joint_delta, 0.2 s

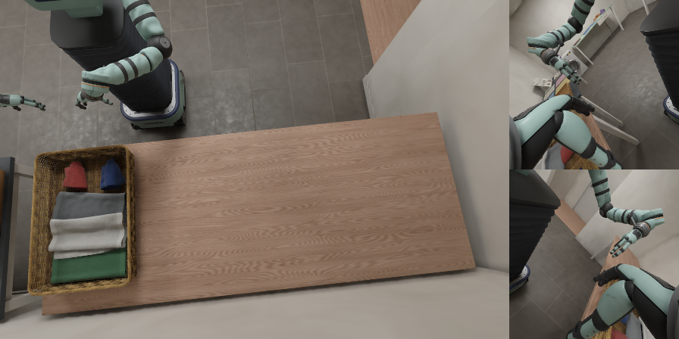R joints 53 58 -39 99 128 -88 -21, 467 -170 199, 0 4 -100, 1 100 4, 81, tips 12 -9 103, 18 86 105, 3 88 105. L joints 52 33 -25 96 117 -111 -2, 478 91 205, 0 0 -100, 1 100 0, 81, tips 13 11 103, 18 -87 105, 3 -90 105. Torso joints 285. Base. Camera 980 668 1186, -20 0 -98, 8 100 -1

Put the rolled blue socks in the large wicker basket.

R500499499497500499499500t500500500i500501499m500500500 L500499500497500500498500t500500500i500498500m500500500 B500500500
